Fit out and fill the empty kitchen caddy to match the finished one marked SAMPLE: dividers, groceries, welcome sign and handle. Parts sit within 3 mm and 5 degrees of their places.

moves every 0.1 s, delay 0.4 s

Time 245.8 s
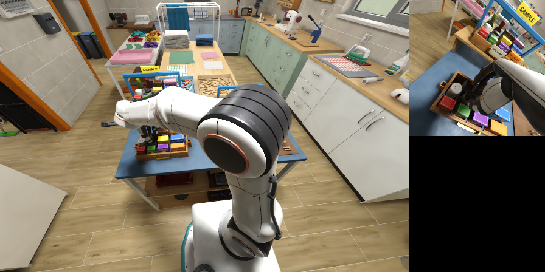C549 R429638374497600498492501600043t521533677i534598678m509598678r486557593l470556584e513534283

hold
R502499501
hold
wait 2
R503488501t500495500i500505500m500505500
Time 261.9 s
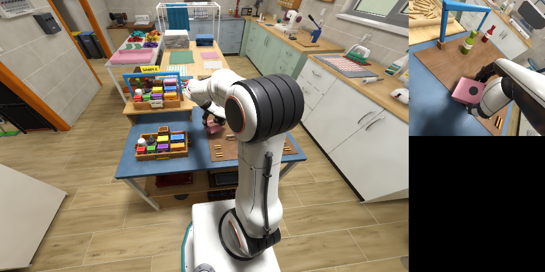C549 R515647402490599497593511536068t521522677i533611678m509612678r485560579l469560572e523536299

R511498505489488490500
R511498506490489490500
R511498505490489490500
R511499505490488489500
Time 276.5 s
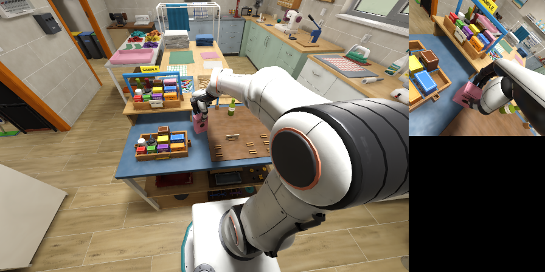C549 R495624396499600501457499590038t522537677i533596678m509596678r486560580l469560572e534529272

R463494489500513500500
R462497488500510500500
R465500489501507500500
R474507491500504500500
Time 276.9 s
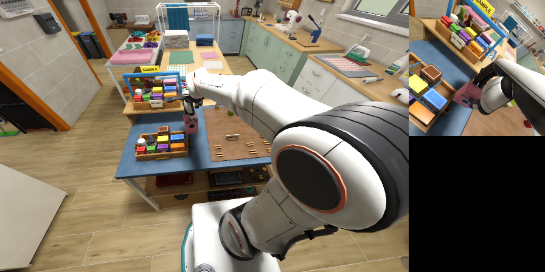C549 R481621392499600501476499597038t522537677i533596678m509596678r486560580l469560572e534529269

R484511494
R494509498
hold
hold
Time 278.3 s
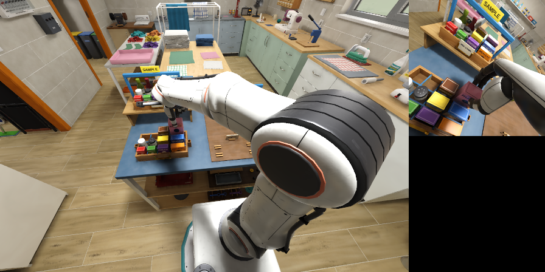C549 R463624387500600502490498600038t522537677i533596678m509596678r486560580l469560572e529530274

R502515503
R501516502499500500500
R501517501498500500500t502519495i499492498m499489496r499501499
R501516502
R501515501499500500500
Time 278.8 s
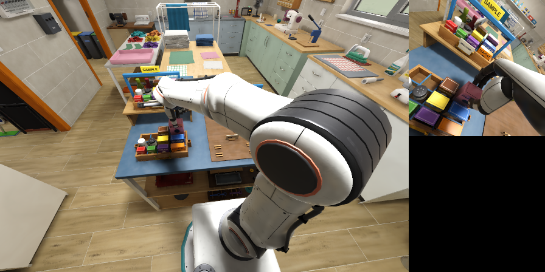C549 R463626388500600501491499600038t522537677i533596678m509596678r486560580l469560572e529530275

R501512500499500500500
R501508500
R502504500
R502501499
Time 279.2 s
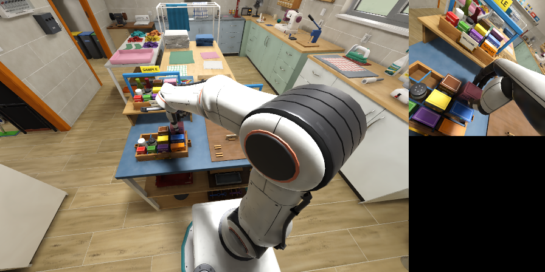C549 R463634389500600499491501600038t522537676i533596678m509596678r485561579l469560572e526530279

hold
hold
hold
R501498499500499500500
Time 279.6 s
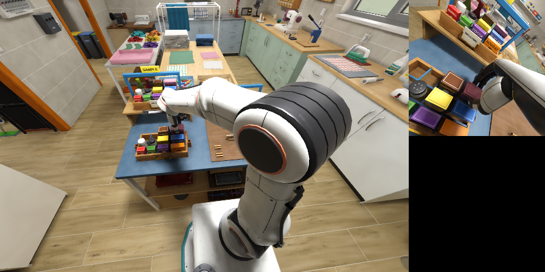C549 R463638389500600498491502600038t522537676i533596678m509596678r485561579l469560572e525531280

R500497499500498500500
hold
R500499500
R501500500
R501501500
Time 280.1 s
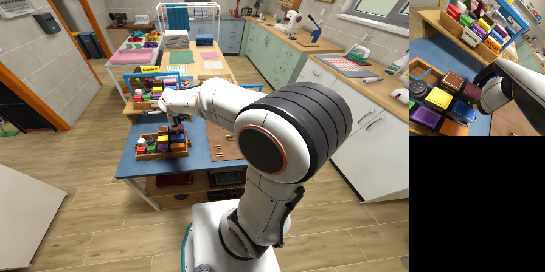C549 R463638389500600498490502600038t522537676i533596678m509596678r485561579l469560572e525531280

hold
hold
hold
R501499499t500510498i500496499m500495498
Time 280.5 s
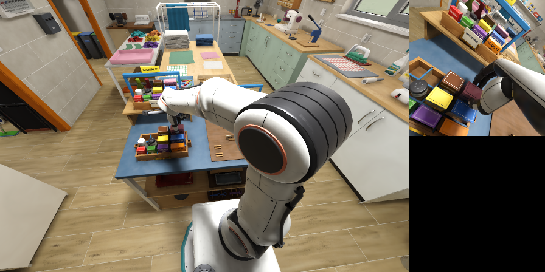C549 R463638389500600498489502599038t522537676i533596678m509596678r485561579l469560572e525531280

Rt500501500i500499500m500499500
Rt500499500i500501500m500501500
Rt500499500i500502500m500501500
Rt500499500i500503500m500502500
R501499500t500498500i500503500m500503500
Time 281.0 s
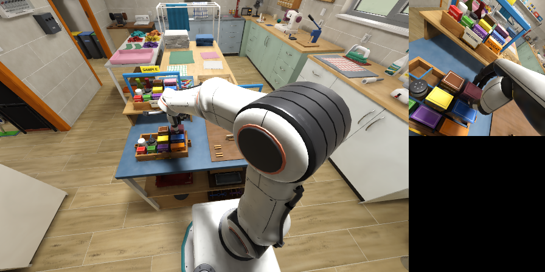C549 R463639389500600498489502599038t522536677i534597678m509596678r485561579l469560572e525531281

Rt500497500m500503500
hold
hold
Rr501500500l499500500
hold
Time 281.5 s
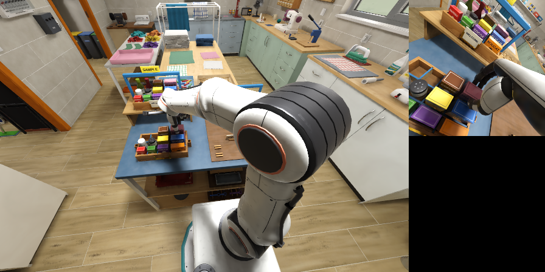C549 R463639389500600498489502599044t522534677i534600678m509599678r485561579l469560572e525531281

hold
R501495500
R501488500
R501483500r499500500l501500500
R501482499
R501486499r500498503l502498503
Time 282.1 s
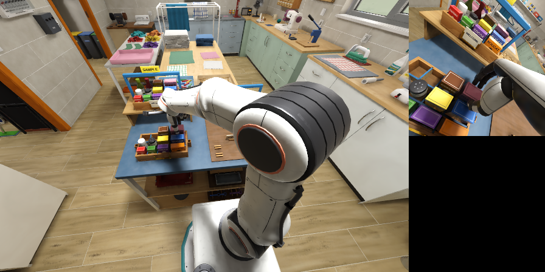C549 R463639389500600498489502599048t522531677i534601678m509601678r486561579l467560572e525531281

Rt500501500r500497509l501499505
Rr500499507l501498505
R501499500r500499504l501498508
Rr500500503
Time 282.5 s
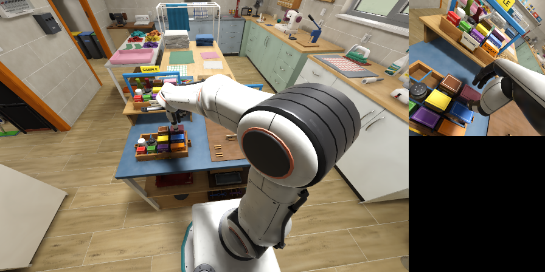C549 R463633389500600499489501599048t522531677i534601678m509601678r486560579l468560572e526530279

R506497502t499505500i500494500m500494500r500499507l501498506
R513494508
R523492515500502501500t499505500i500494500m500494500
R533492521500504501500t500505500i500496500m500496500
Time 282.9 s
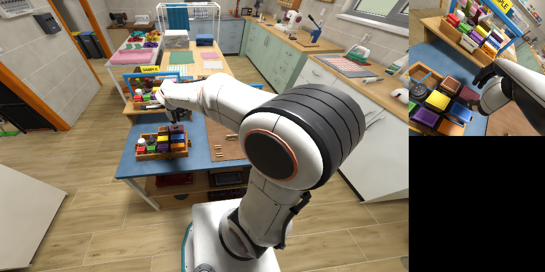C549 R463631389500600498489502599047t522532677i534601678m509601678r486558587l469557578e526530278

R540492525501507500500t500502499m500498499
R542493528501509500500t501508498i499495499m500495498r500500498l501501498
R543494529501510499500t500501499i500498499m500498499r500500501l501500500
R544494530501511499500t500507499i500496499m500496499r500500498l500500499
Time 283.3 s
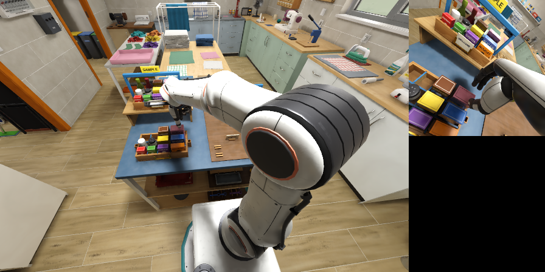C549 R468629393500600498490502600037t521537677i534595678m509595678r486557593l470555584e527530278

R544494529501512499500t501510498i500495499m500495499r500500496l500500496
R543495528501513499500t501513497i499494499m500494498l501501496
R543494529502514499500t499494502i500504501m500504501r500500502l501500502
R544494529502514499500r500500503l500500503
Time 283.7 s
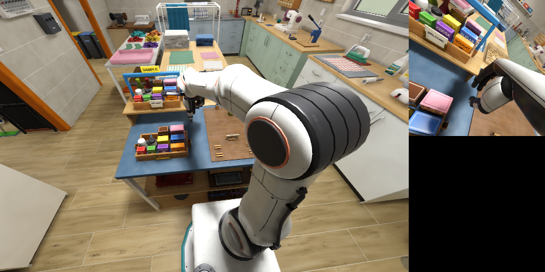C549 R486627405499600499502501600026t522543675i533590678m509591677r486557593l470556583e529531281

R543495528501514498500t499489503r500500503
R544495529501514498500r500500502l500500502
R543495529502513499500
R544494529502512499500
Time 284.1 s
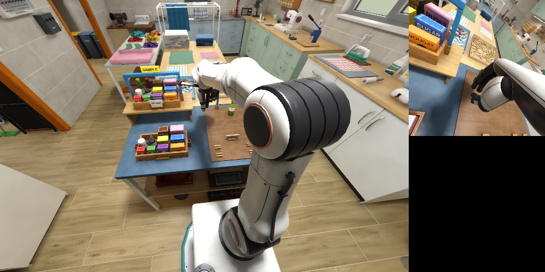C549 R505624417499600499522501598013t522552674i533586677m509586676r486557590l470556581e529532288

R543496529501511498500
R543497529501510498500
R541500528501509499500
R539502526502507499500
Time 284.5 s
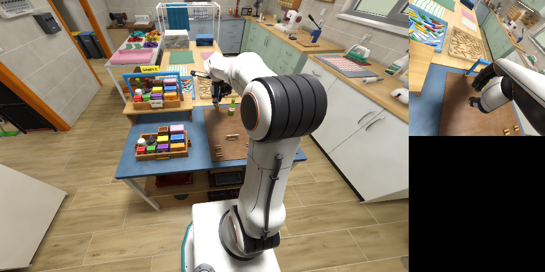C549 R524622430499600500541500591030t521541677i533592678m509592677r486557594l470555585e530535297

R532506521502504499500
R521509514
R510508507
R503504502
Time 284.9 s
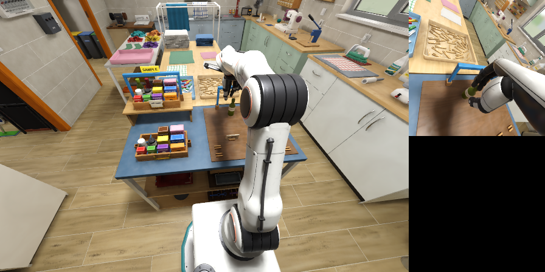C549 R542621442500600500554500584030t521541677i533592678m509592677r486557594l470555585e533540309

hold
hold
R500499499500500499500
hold
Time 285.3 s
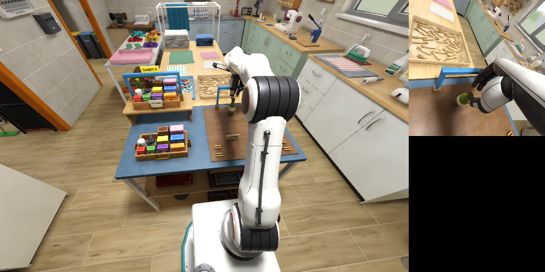C549 R552625449500600501557499582030t521541677i533592678m509592677r486557594l470555585e535544316

hold
R500505498500502500500
R499511497500504500500
R499515497500504500500
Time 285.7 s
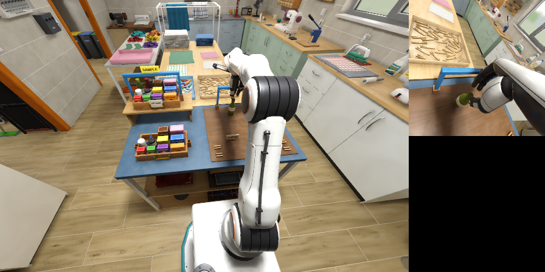C549 R553625449501600502557498582030t521541677i533592678m509592677r486557594l470555585e535544316

R500515499500504500500
R500513499500504500500
R500510499500503499500
R500505499
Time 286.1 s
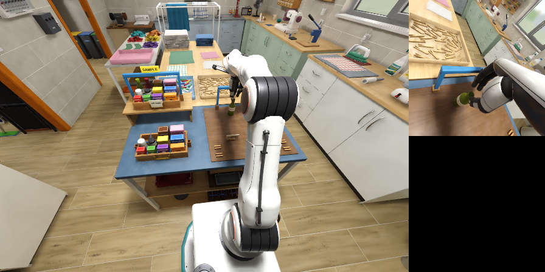C549 R552628449501600501559498580030t521541677i533592678m509592677r486557594l470555585e535545316

R500501499500501500500
hold
hold
hold
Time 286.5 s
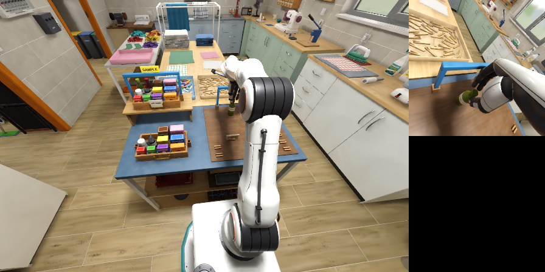C549 R552634448501600501564498577030t521541677i533592678m509592677r486557594l470555585e534546318

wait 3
R500499498
hold
R500499499
hold
Rt500506500i500495500m500496500
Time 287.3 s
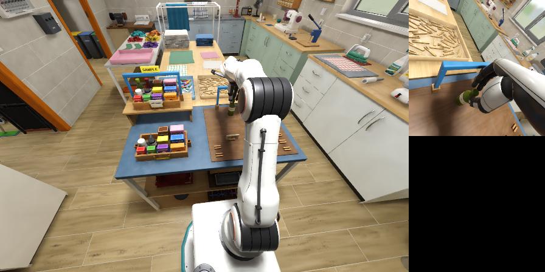C549 R552634448501600501564498577030t521541677i533592678m509592677r486557594l470555585e534546318

hold
Rt500506500i500495500m500496500
Rt500505500i500495500m500496500
Rt500505500i500495500m500496500
Rt500500499i500494500m500496501
Rt500499499i500500499m500499500
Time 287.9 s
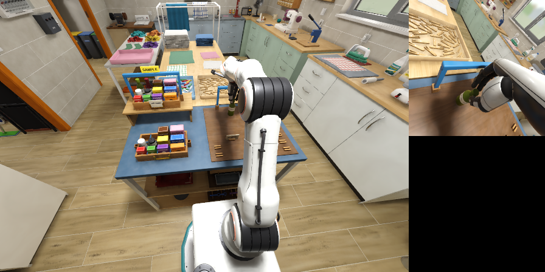C549 R552634448501600501564498577023t521545677i533588678m509589678r486557594l470555585e534546318

Rt501510497i499496498m500498498r500500498l500500499
Rt502519495i499494498m500496497r500500496l501500496
Rt502524493i498490497m500492496r500500496
R498494496t502520494r500500496l501501496
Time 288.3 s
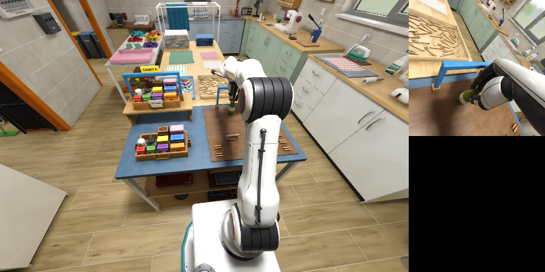C549 R552634448501600501564498577016t521547677i534584679m509586678r486557594l470555585e534546318

R495485492i498489496r500500496l501501496
R487477486r500500496
R475474480r500501496l501501497
R463476476500499500500r500501496l500501497
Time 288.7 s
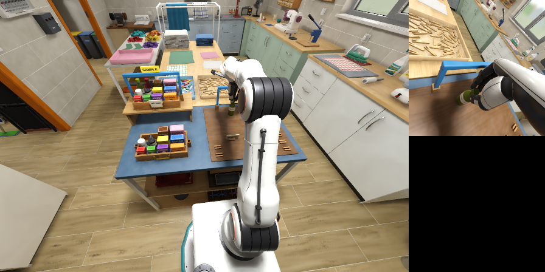C549 R552634448501600501564498577014t521550676i534585678m509586677r486557591l470556582e534546318

R457479475
R453482475r499501496l500501497
R452485475499499500500
R452487476r499501497l500501497
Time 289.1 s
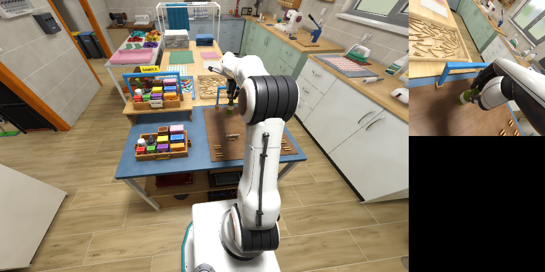C549 R546627443501600502564498577013t521550676i534584678m509585677r486557586l470557578e532542312

R451487476
R450487476499499501500r500502498l500501499
R452488476
R452488476499498500500
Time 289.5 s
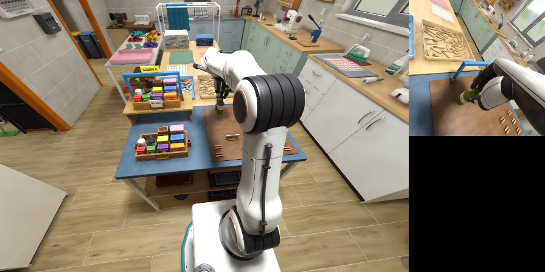C549 R526619433502600502563497577013t521550676i534584678m509585677r486558582l470558574e528537303

R452487477
R451488477499499501500
R452488477499499501500
R451488476
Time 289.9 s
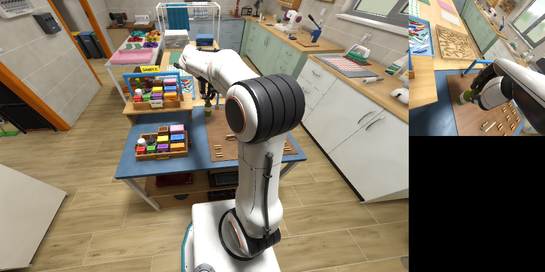C549 R505614423502600502563497578013t521550676i534584678m509585677r486560580l469559572e523536297

R451488476499499501500
R451488476499498501500
R452487476
R452487476
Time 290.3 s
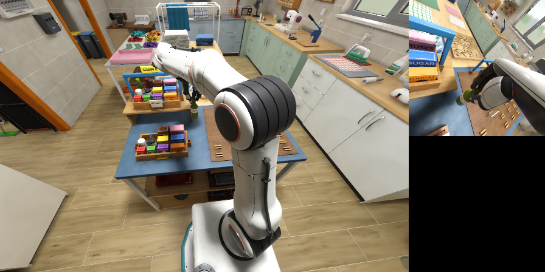C549 R484609414502600503561497579013t521550676i534584678m509585677r486560580l469559572e518535294

R451488476499499501500
R451488477499498501500
R451489476
R451493476
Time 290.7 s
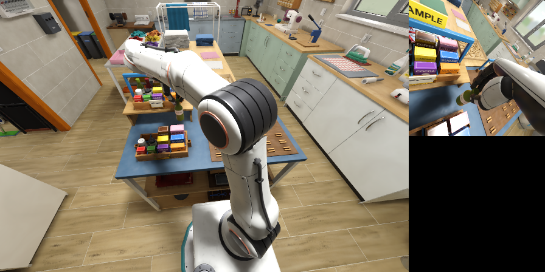C549 R463605405502600503560497580013t521550676i534584678m509585677r486560580l469559572e512537294

R451498476500499500500
R453507477t504519494m499491496r499502500
R457517479499499501500
R467526484499499501500
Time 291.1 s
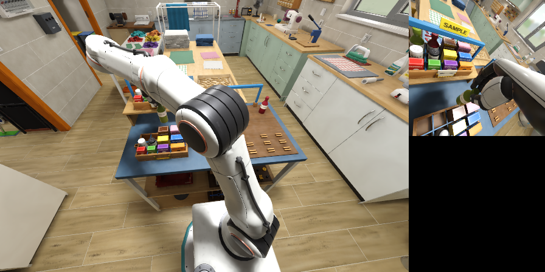C549 R441600395501600502559498581013t521550676i534584678m509585677r486560580l469559572e502541295

R478534488
R488535493500499501500
R495529496
R500517499
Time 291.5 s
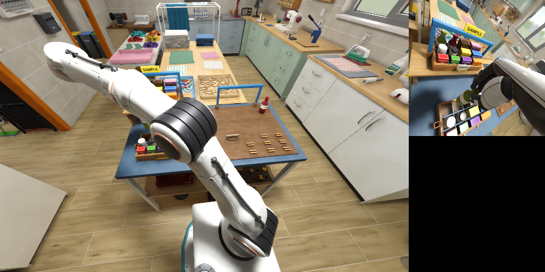C549 R421603386502600502559497581013t522550676i534584678m509585677r485561580l469559572e490548297

R502507499
hold
hold
hold
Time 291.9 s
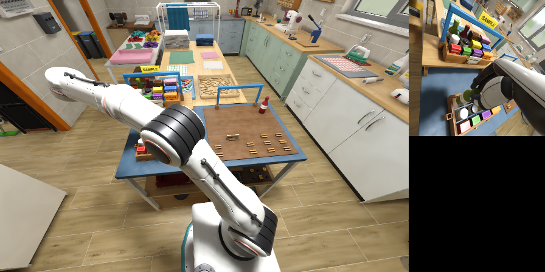C549 R413617383502600502558497582013t522550676i534584678m508585677r485561580l469559572e485551297

hold
hold
hold
hold
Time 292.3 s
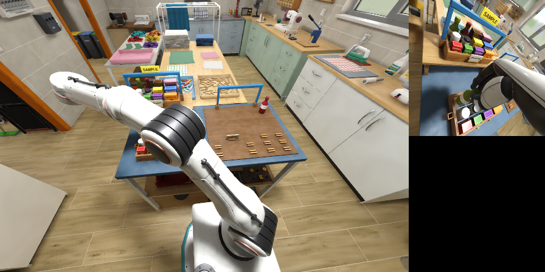C549 R413619383501600502558498582013t522550676i534584678m508585677r485561580l469559572e486551297

R501504500
R500510500500501500500
R500515500
R500516500t502519494i497489496m500492497r500500499
R501516499
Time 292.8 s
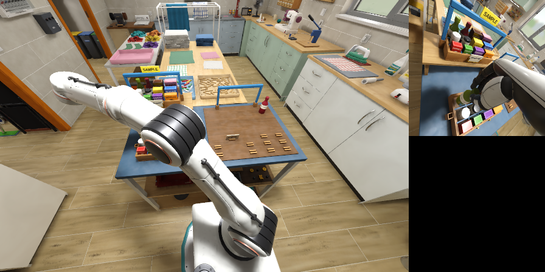C549 R413620383501600502557498582013t522550676i534584678m508585677r485561580l469559572e486551297

R502515499
R502514499
R502512499
R501508499
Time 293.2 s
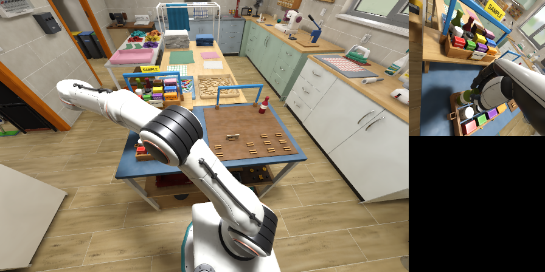C549 R413627383501600502558498581013t522550676i534584678m509585677r485561580l469559572e484552298

R501504499
hold
hold
hold
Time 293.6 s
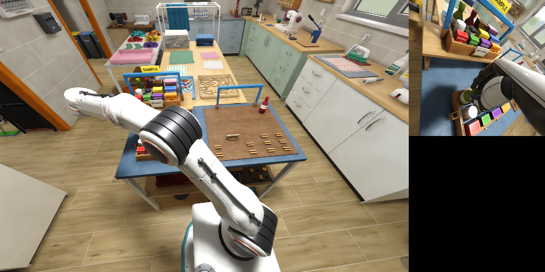C549 R413633383501600502558498581013t522550676i533584678m509585677r485561579l469559572e484553298

Rt501510497i499494498m500496498
Rt499500500i500499500m500499500
R501499499t500499500i500501500m500501500
Rt500499500i500502500m500502500
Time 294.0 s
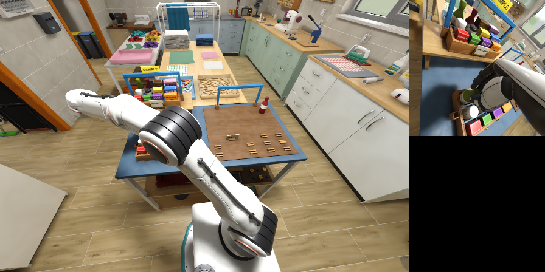C549 R413634383501600502558498581013t522550676i533584678m509585677r485561579l469559572e484553298

Rt500499500i500502500m500503500
Rt500498500i500503500m500503500
Rt500497500i499503500m500503500
hold
